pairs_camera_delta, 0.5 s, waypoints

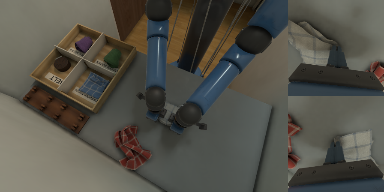R 60 104 717, 9 45 89, 48 -80 36, 3. L 146 146 696, -5 38 92, -47 81 -36, 3. Base. Camera 731, -4 -37 -93

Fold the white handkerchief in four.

R: position x=-3 y=+7 z=-3 rotation rx=+0.4 ry=-0.2 rz=+0.1 grip=+23 | L: position x=-4 y=+7 z=-3 rotation rx=+0.0 ry=+0.0 rz=+0.0 grip=+23 | base forward=+0 left=+0 turn_left=+0.0
